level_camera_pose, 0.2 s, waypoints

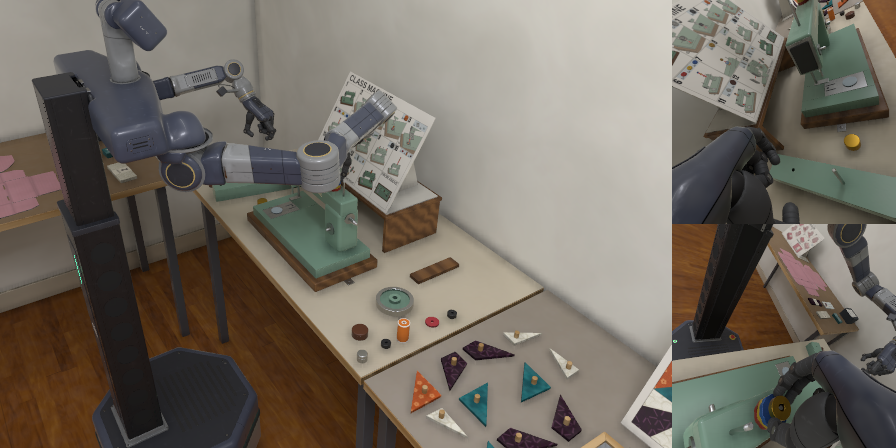R 2 835 1479, 0 100 0, -95 0 30, 22, tips 15 29 124, 24 66 125, 6 66 125, -10 40 65, -21 39 59. L -249 930 1891, -5 99 -9, -89 0 46, 29, tips 16 -16 107, 16 -78 108, 6 -43 74, -10 -40 66, -21 -39 59. Base. Camera 1879, 0 56 83, 100 -1 0
R501709620500600500405500530022t500500500i500500500m500500500r500500500l500500500 L438732723495599491411500546029t500500500i500500500m500500500r500500500l500500500 B500500500

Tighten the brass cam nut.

R501709619500600500429500570006t501511497i499494499m500495498r500500497l501500498 Lt499500500
